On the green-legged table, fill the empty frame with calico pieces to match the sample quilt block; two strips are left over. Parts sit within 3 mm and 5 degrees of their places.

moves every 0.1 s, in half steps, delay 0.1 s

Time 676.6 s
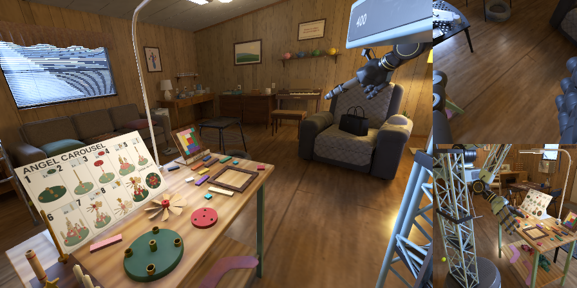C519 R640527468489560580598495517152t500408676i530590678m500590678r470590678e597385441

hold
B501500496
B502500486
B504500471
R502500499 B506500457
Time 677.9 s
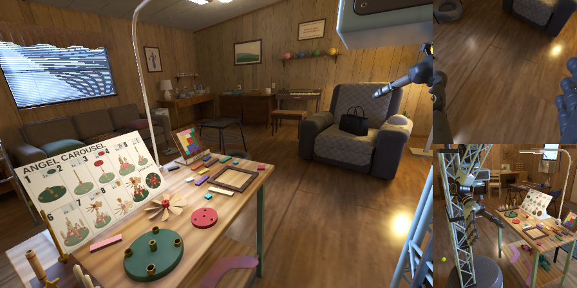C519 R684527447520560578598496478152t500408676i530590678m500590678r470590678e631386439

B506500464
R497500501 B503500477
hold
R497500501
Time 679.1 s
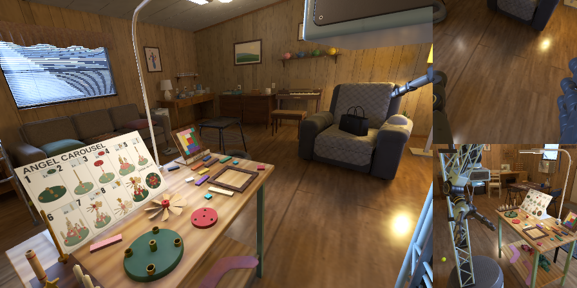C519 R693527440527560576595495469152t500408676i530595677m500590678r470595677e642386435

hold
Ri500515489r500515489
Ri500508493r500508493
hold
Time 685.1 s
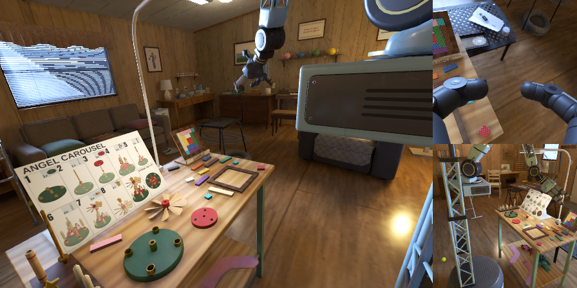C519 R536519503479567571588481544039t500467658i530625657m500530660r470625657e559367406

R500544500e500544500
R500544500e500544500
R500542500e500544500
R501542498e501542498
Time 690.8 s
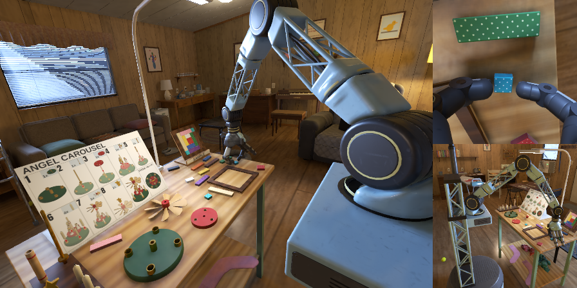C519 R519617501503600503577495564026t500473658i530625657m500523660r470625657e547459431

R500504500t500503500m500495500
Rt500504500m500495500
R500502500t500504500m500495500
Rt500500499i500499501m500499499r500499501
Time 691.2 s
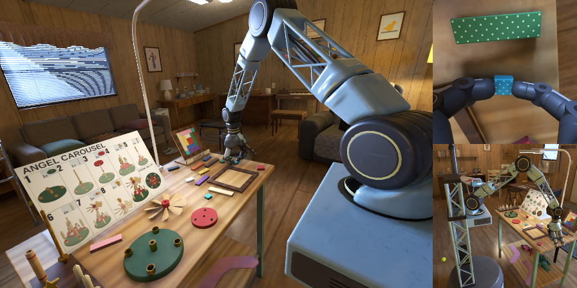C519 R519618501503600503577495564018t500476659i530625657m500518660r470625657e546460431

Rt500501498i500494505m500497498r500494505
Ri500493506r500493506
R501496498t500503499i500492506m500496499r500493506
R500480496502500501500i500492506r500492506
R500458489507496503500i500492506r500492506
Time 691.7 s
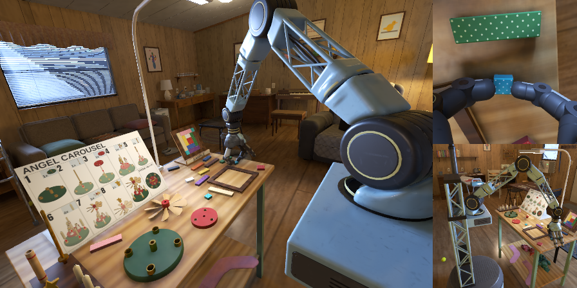C519 R519618501503600503577495564017t500476657i530618662m500517659r470619662e547460431

R503436473515492506500i500492505m500496498
R504426454521486511500i500493504r500495504
R502434432525482513500t500503499i500495503
R503450415526480511500r500499500
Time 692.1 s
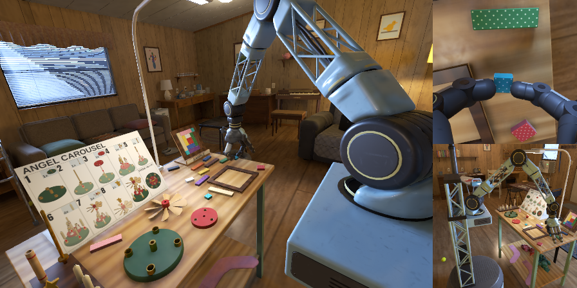C519 R519607496499599513573492568017t500477658i530608669m500517660r470611668e550448421

R498470400519480506500r500503498
R492484393510480502500i500499501r500502498
R490502394497484497500r500499500
R491516397486488492500r500499500e495488476
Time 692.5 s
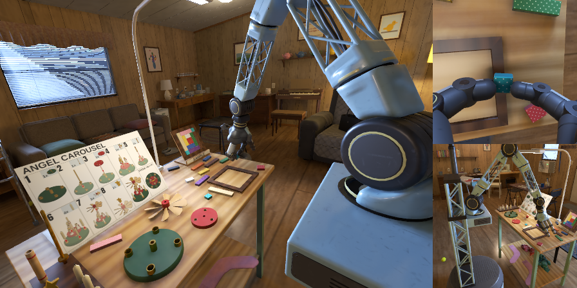C519 R519599477491596526563486576017t500477658i530606671m500517660r470612668e552434404

R494528400479490489500r500497502
R498534402478492486500r500496503
R499536409479494487500
R499536419483496489500
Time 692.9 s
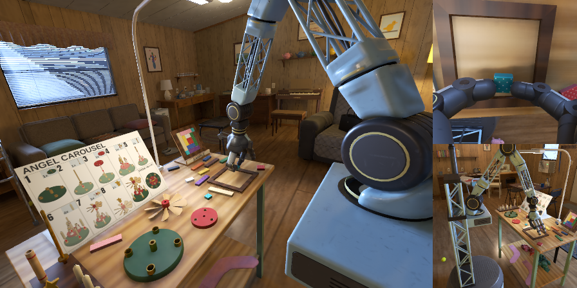C519 R518604455495599515556490582017t500477658i530606671m500517660r470608670e549433400

R501532440486498492500r500500499
R501528457490498494500
R498518478r500500499
hold
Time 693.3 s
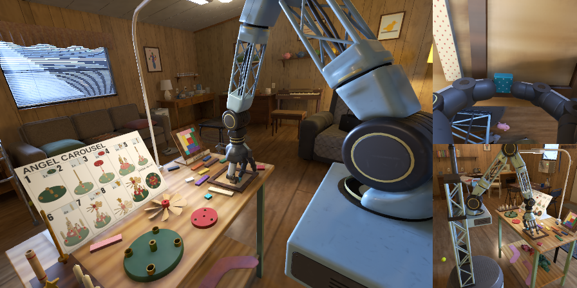C519 R518610442502600505554495584017t500477658i530605671m500517660r470606671e544435401

hold
hold
hold
R498500499501502498500
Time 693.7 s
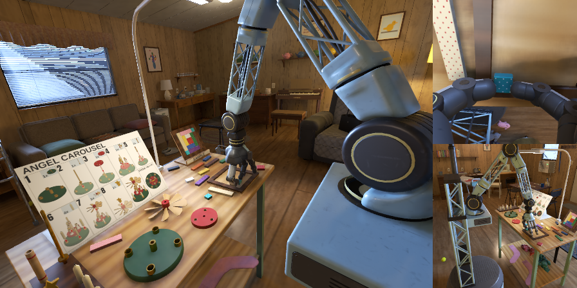C519 R517611441502600504554495584017t500477658i530605671m500517660r470605670e543436401

R496502498501504498500
R496506498
R498510499
R501512498
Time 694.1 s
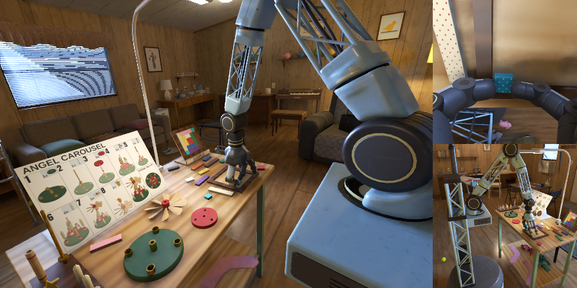C519 R517612440503600505555494583017t500477658i530605671m500517660r470605670e542436401

R501510498
R502508496
R502508496
R500508494
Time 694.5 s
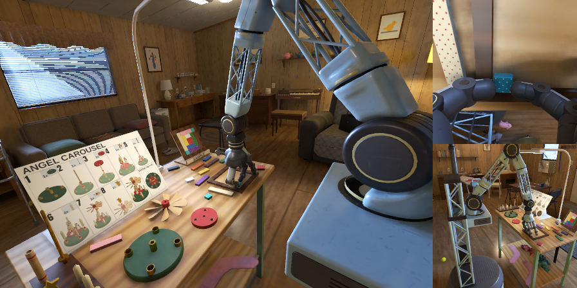C519 R517614440503600505555495583017t500477658i530605671m500517660r470605670e540437402

hold
R501502498
hold
hold
hold
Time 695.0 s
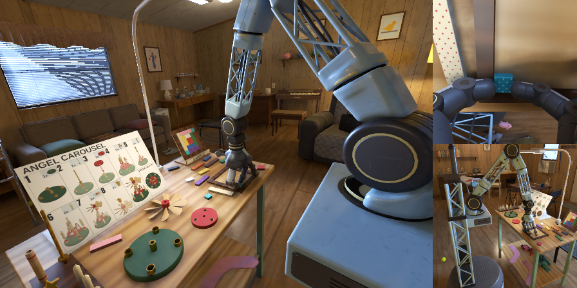C519 R517615439503600505555494583017t500477658i530605671m500517660r470606670e539438402

Rt500501499m500498499
R500498500t500499500m500499500
R500496500m500501500
R498492499t500499500
R496476498t500498500i500504497m500504500r500504497
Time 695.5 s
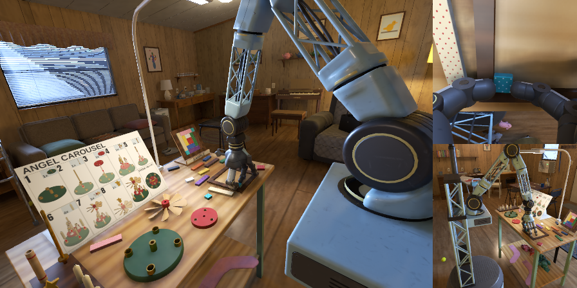C519 R517615439503600505555494583017t500476658i530605671m500517660r470606670e539438402

R487458495501498503500t500495500i500512492m500507500r500511493
R460444486501492503500t500492500i500515490m500510500r500514491
R429446479501488503500t500492500i500512491m500510500r500512491
R410474478498488499500t500495500i500507494r500508494
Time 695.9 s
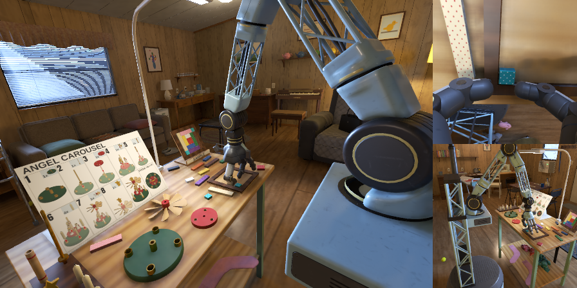C519 R514607438501600506553495584028t500472658i530616664m500524660r470616664e543433396

R410508482496488498500i500505496r500505496e460520507
R432534487496490498500
R458540491498494499500
R483528493
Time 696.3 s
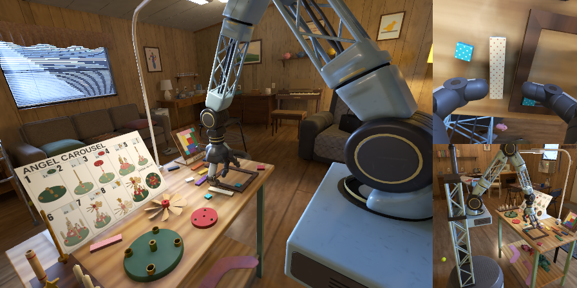C519 R497607434502600504546495589040t500467658i530624657m500530660r470624658e536435395

hold
R501500503499500502500
hold
hold
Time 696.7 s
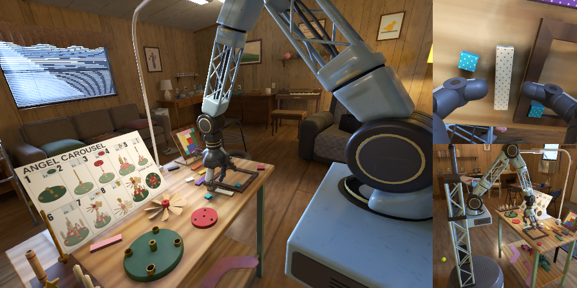C519 R494610434502600504545496589040t500467658i530624657m500531660r470624657e532438396

R503512497500502500500t500504500m500498500
R508524497t500507500m500495500
R508532497500502500500
R507528499502502501500m500495500
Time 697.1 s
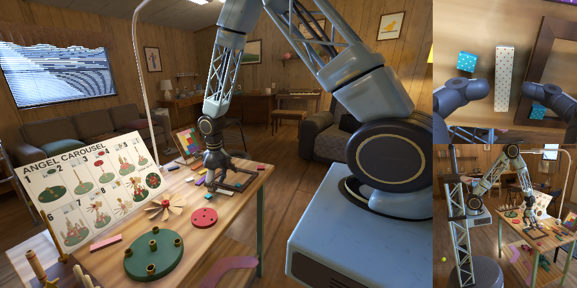C519 R495613433502600503546496589035t500470658i530624657m500529660r470624657e531439398

R505518498t500502500m500495500
R501510498t500502500m500495500
R500506500t500503500m500495500
R500504500t500503500m500495500
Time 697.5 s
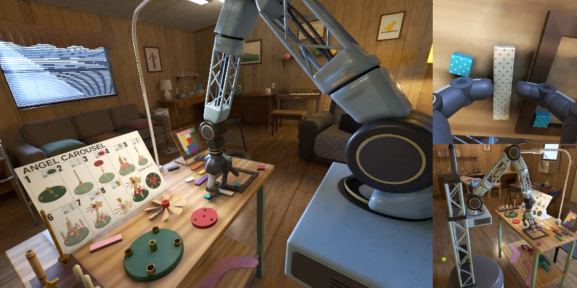C519 R496617433502600504547496588025t500474658i530624657m500522660r470624657e529442399

Rt500504500m500496501
Rt500504500m500496501
R500502500t500504500m500496501
Rt500500499m500499499
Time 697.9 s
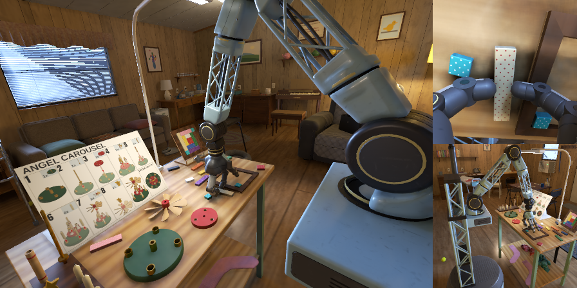C519 R496617433502600504547495588017t500477659i530624657m500518660r470624657e528442399

Rt500501498i500497503m500496498r500495504
R500500500i500494505r500493506
R501478503t500503498i500493506m500495498r500492506
R503452508498502499500i500493505r500492506
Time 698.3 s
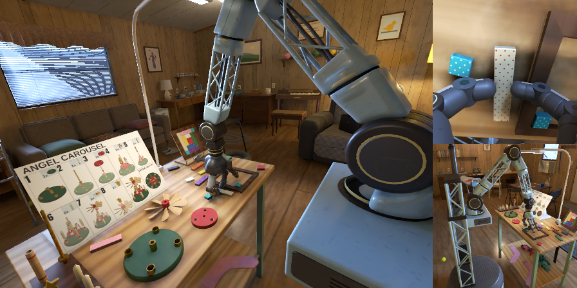C519 R496617433502600504547495588017t500477658i530620661m500517660r470619662e528442399

R509428530500504500500i500493505r500492506
R515426554500506500500t500503499i500494504r500492505
R521458574500510500500i500493505r500494504
R524500579498512499500
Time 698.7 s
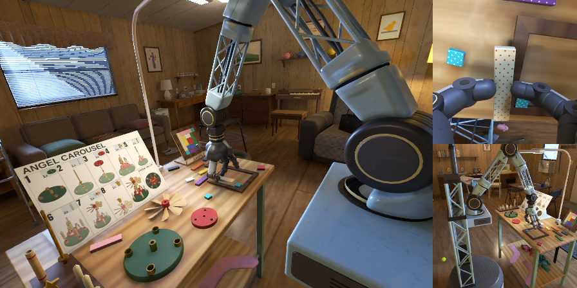C519 R498603441502600504550495587017t500477658i530612667m500517660r470609669e537435396

R519534558498510499500i500495503r500497502e501530550
R509544530500508500500e489532541
R502530510
hold
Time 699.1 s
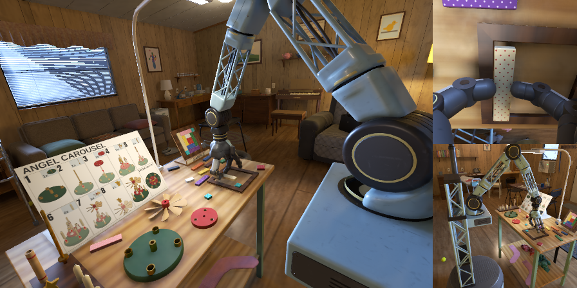C519 R501610451502600503556496583017t500477658i530606671m500517660r470606671e538440404

hold
hold
R498506499
R498512499
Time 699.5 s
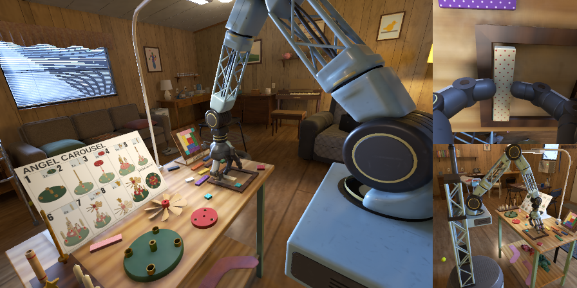C519 R501610451502600504556496583017t500477658i530606671m500517660r470606671e537441405

R500516500
R500514500
R501510498
R502506496
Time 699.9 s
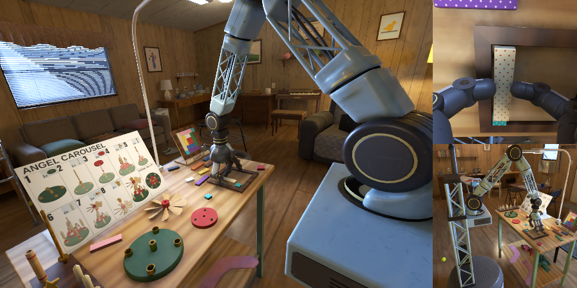C519 R501613451502600504556496583017t500477658i530606671m500517660r470606671e536442406

R502508496
R500510496
R499510497
R499506497
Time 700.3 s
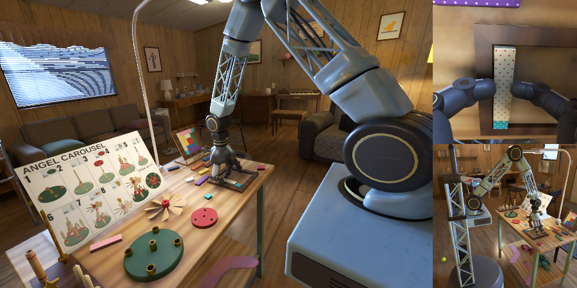C519 R501615450502600504556496583017t500477658i530606671m500517660r470606671e535443407

hold
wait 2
Rt500502500m500497499
R500498500t500499500m500499500
R500496500m500501500
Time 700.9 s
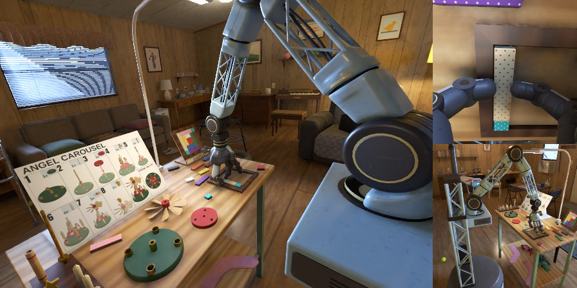C519 R501615450502600504556496583017t500477658i530606671m500517660r470606671e534444407

R500492500502498501500
R496480500501492503500t500498500i500503498m500504500r500503498
R489464500503484503500t500495500i500511493m500507500r500511493
R482446501505472504500t500492500i500514490m500510500r500514490
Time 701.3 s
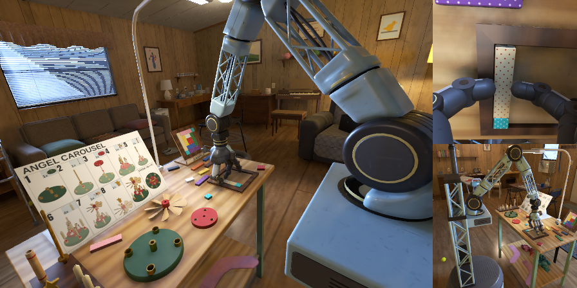C519 R501614450502600504554495584019t500476658i530607670m500518660r470606671e536442406

R476438501507462505500t500491500i500512491m500510500r500513490
R471434501509456504500t500495500i500508493r500508493
R471438503509456504500i500505496r500505496
R467444501507454503500r500503497
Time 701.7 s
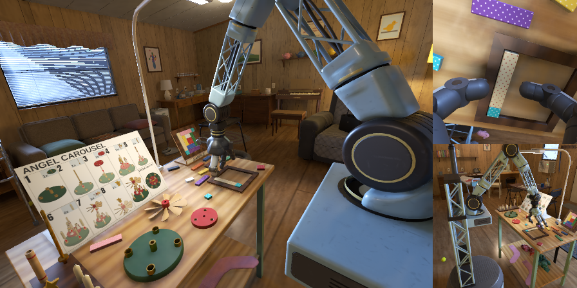C519 R496602450497600509531492595038t500468658i530621660m500529660r470621660e542435400

R468448504507454503500i500501499
R465456505506454500500r500501499
R461466505506454500500i500501499
R456482508503454497500i500504496e513506521
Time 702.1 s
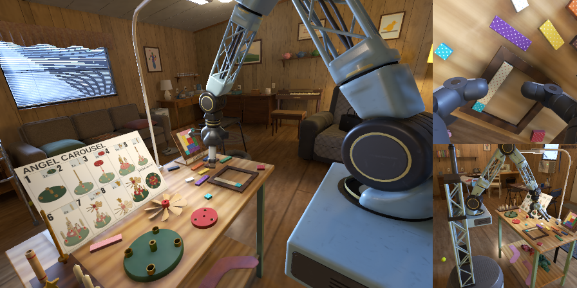C519 R489591451492599513499487599040t500467658i530622659m500530660r470624657e549431396

R455494509502454496500i500504496
R456508506500456496500
R461520501499456493500
R470534499499454493500i500503497
